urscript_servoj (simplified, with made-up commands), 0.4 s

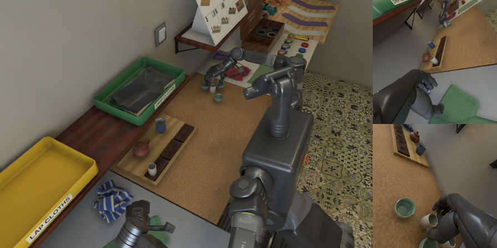R joints 83 84 -78 82 122 -54 -61, 505 -492 63, 15 0 -99, 70 70 11, 47, tips 15 16 124, 21 77 125, 4 78 125, -13 78 121, -27 80 109. L joints 70 108 -63 117 132 -56 -57, 348 392 125, 6 -8 -99, -56 82 -10, 46, tips 15 -16 124, 21 -77 125, 4 -78 125, -13 -78 122, -28 -80 109. Torso joints 175. Base. Camera 13 690 1047, 35 -60 -72, -87 -49 0
right: servoj([1.4439, 1.4634, -1.3548, 1.4335, 2.1296, -0.9416, -1.0625])
right: rq_move(131)
right: set_thumb([0.015, 0.016, 0.124])
right: set_index([0.021, 0.077, 0.125])
right: set_middle([0.004, 0.078, 0.125])
right: set_ring([-0.013, 0.078, 0.121])
right: set_little([-0.027, 0.080, 0.109])
left: servoj([1.2247, 1.8867, -1.1022, 2.0454, 2.3063, -0.9834, -1.0020])
left: rq_move(133)
left: set_thumb([0.015, -0.016, 0.124])
left: set_index([0.021, -0.077, 0.125])
left: set_middle([0.004, -0.078, 0.125])
left: set_ring([-0.013, -0.078, 0.122])
left: set_little([-0.028, -0.080, 0.109])
set_torso([0.175])
set_base([0.000, 0.000, 0.0000])

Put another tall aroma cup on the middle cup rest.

right: servoj([1.4156, 1.4583, -1.3637, 1.4261, 2.1478, -0.9112, -1.0911])
right: rq_move(133)
right: set_middle([0.004, 0.077, 0.125])
left: rq_move(132)
left: set_thumb([0.015, -0.017, 0.124])
left: set_middle([0.004, -0.077, 0.125])
set_base([0.000, 0.000, -0.0001])
